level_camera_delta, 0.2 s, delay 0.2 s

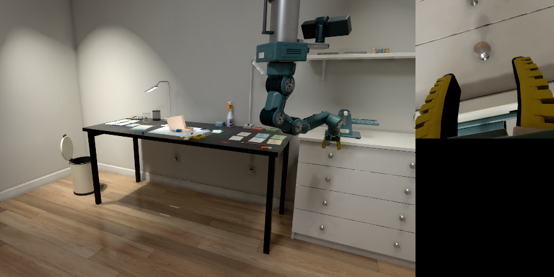R 774 448 1574, 27 79 56, -90 0 43, 65. Base. Camera 1219, 0 24 97, 100 0 0

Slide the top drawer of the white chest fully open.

R500517500500500500499 B500500500
